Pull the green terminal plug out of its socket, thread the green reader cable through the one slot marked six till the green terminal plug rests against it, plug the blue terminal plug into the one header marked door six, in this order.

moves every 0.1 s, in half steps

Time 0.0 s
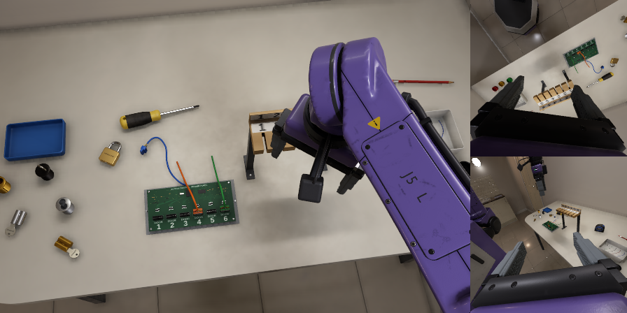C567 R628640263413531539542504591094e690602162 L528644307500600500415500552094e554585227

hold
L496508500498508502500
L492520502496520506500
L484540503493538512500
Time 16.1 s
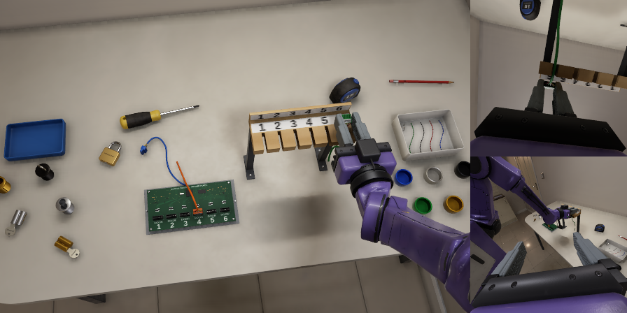C567 R628640263413531539542504591094e690602161 L554681348488524596401500488021e565597249

L499518510
L500518504
L500512502
hold
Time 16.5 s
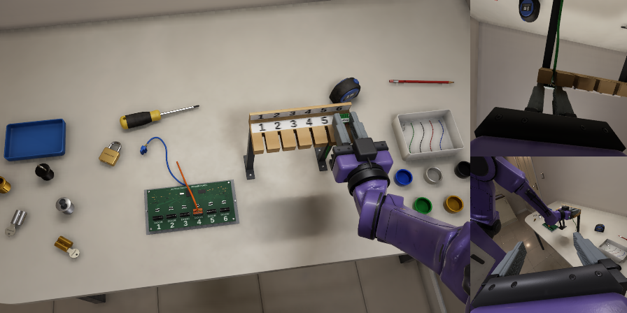C567 R628640263413531539542504591094e690602161 L554684349488524596401500488021e565599252

L500504500
hold
hold
L500502500500500500511
hold
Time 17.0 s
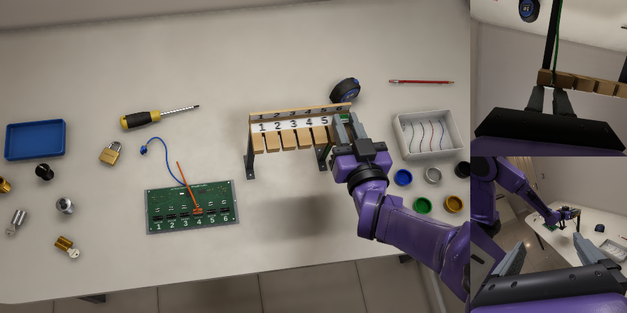C567 R628640263413531539542504591094e690602162 L554684349488524596401500488021e565600253

hold
hold
L500500498
L501494484
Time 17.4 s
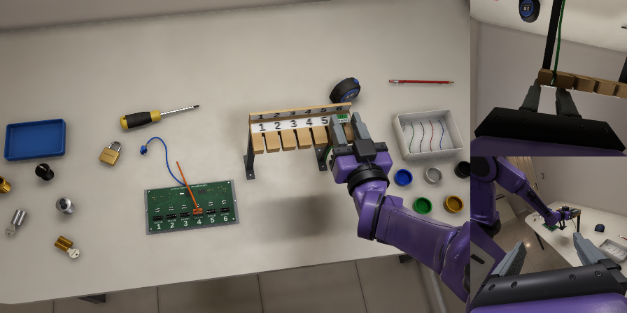C567 R628640263413531539542504591094e690602161 L554684349488523596401500488032e565600253

L504488466
L505482454
L505480454
L504486468
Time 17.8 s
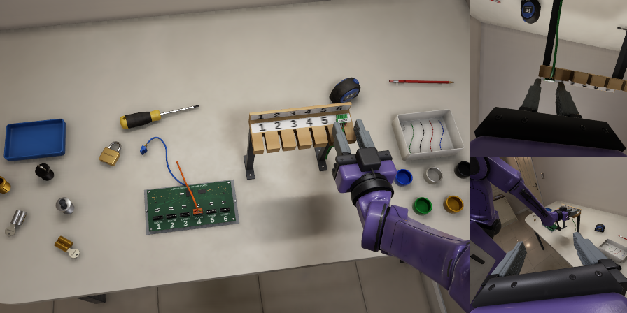C567 R628640263413531539542504591094e690602162 L554682343488524596401500488032e566597247

hold
hold
hold
hold
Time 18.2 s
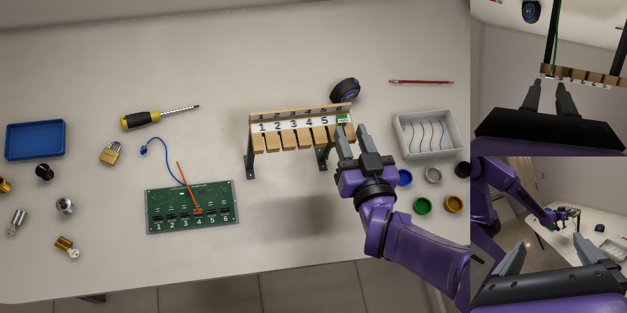C567 R628640263413531539542504591094e690602162 L555681341488524596401500488032e566596245

hold
hold
L484496497495504514500
L468494494493510526500
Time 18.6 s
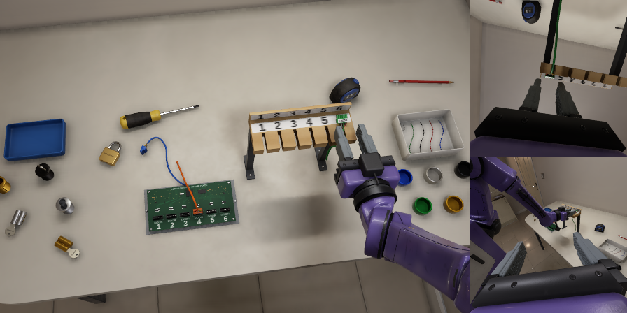C567 R628640263413531539542504591094e690602161 L554681341488524596401499488032e566596245

L444488491488516543500
L427486486485520555500
L411482483482524565500
L401482483480526571500e475482489
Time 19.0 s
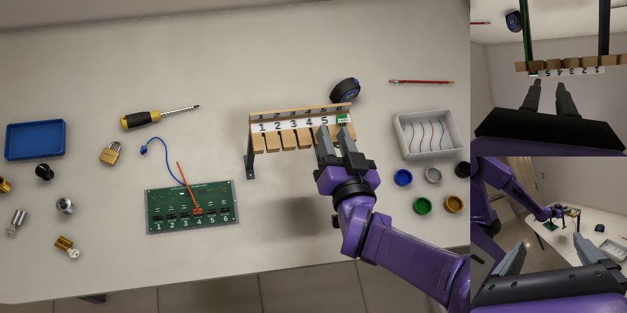C567 R628640263413531539542504591094e690602162 L544679340491528596404471499032e565594243

L393486484480528573500e468484498
L387490486482528571500e464488508
L382498490482530571500e461496522
L382504494484532571500
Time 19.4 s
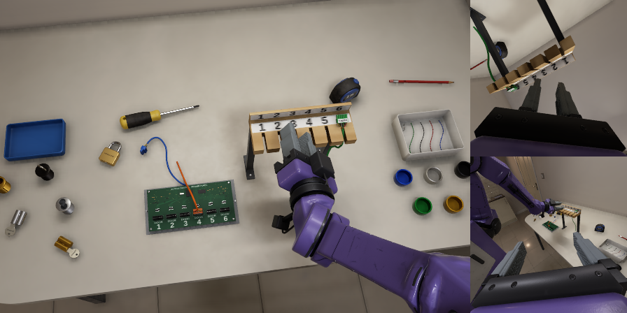C567 R628640263413531539542504591094e690602162 L526677337493535594425436518032e559592243

L382512498484534571500
L382520502486536569500
L379528507486536569500
L381534512486536569500
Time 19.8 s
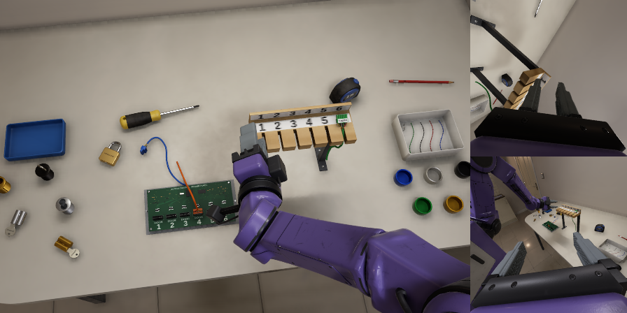C567 R628640263413531539542504591094e690602161 L507679338497540591461415536032e551594253

L383540516488538569500
L385546518488538569500e436550579
L387550520490540568500
L391552522490540568500
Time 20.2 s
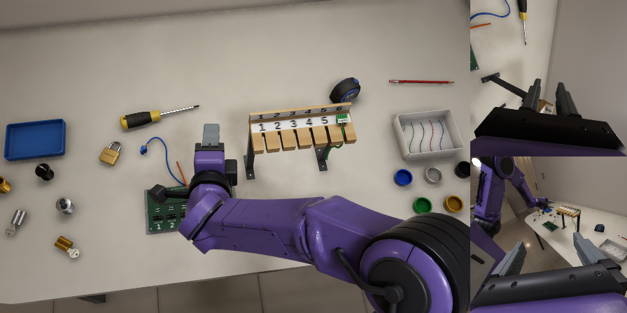C567 R628640263413531539542504591094e690602161 L491685340500545589499411545032e541602266

L395556524490542568500
L398558526492544568503
L404560529492544566500
L410560529494544566500
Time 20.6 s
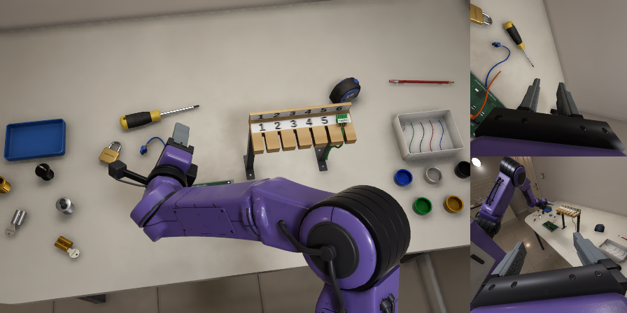C567 R628640263413531539542504591094e690602161 L472696345504551586548423543035e530614276

L416562529495546564500
L422562528495546564500
L430566528496548564500
L436568529497548562500e433580514
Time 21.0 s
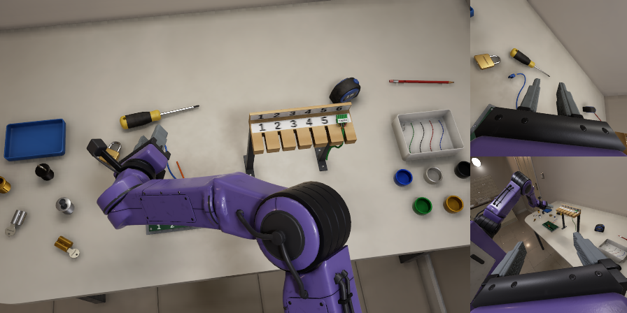C567 R628640263413531539542504591094e690602161 L460705349507555583577444530035e519627282

L442570527499550562500e434578506
L451574525499550560500e436576500
L459582524499548558500
L467588524499544552500
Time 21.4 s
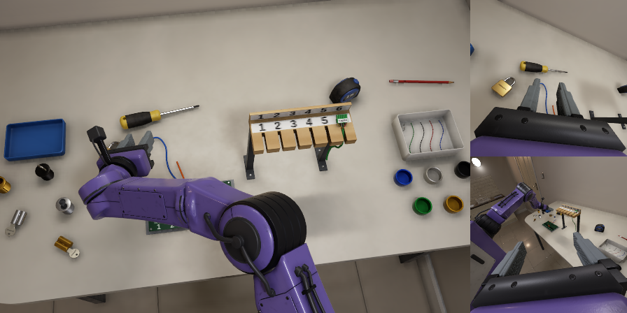C567 R628640263413531539542504591094e690602161 L449718354511560580598480502035e508640282

L477578521500534540500
L485562515500524528500
L493540510501514516500
L498522506502508508500
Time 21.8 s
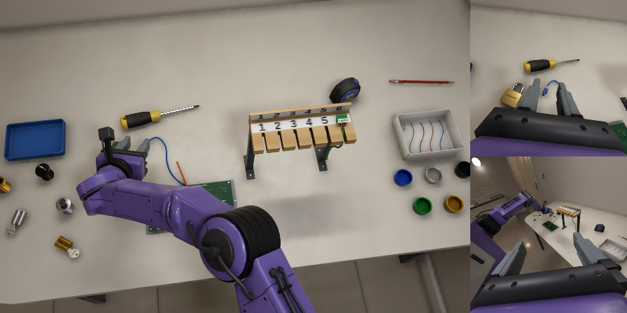C567 R628640263413531539542504591094e690602162 L446730357512562577599499485035e502651281

hold
hold
hold
hold
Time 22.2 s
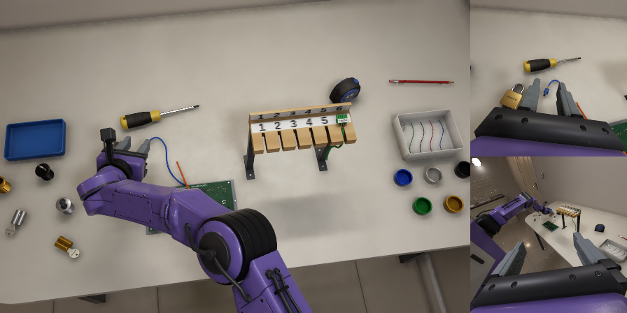C567 R628640263413531539542504591094e690602162 L446731357513562578599500484035e501652281

L504520506500504500496
L505536512500510500493
L505550516500514500500
L503550516500512500500
